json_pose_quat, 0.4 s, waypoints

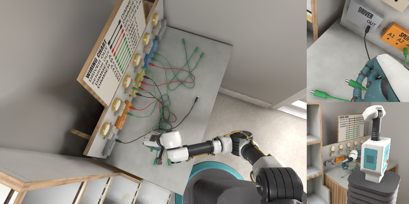R 409 -333 845, -4 23 -97, 92 -38 -13, 0, tips 17 35 106, 19 56 108, 6 45 63, -10 43 56, -22 42 51. Base. Camera 339 -236 1985, 5 -29 -96, -100 1 -6
{"arm": {"position": [0.409, -0.333, 0.845], "rotation": [0.106, -0.829, -0.547, -0.045], "gripper": 0.000, "thumb": [0.017, 0.035, 0.106], "index": [0.019, 0.056, 0.108], "middle": [0.006, 0.045, 0.063], "ring": [-0.010, 0.043, 0.056], "little": [-0.022, 0.042, 0.051]}, "base": [0.000, 0.000, 0.000]}

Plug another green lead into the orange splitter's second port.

{"arm": {"position": [0.429, -0.371, 0.862], "rotation": [0.051, -0.929, -0.349, -0.109], "thumb": [0.019, 0.046, 0.101], "index": [0.021, 0.045, 0.102], "middle": [0.006, 0.045, 0.064], "ring": [-0.010, 0.043, 0.055]}}
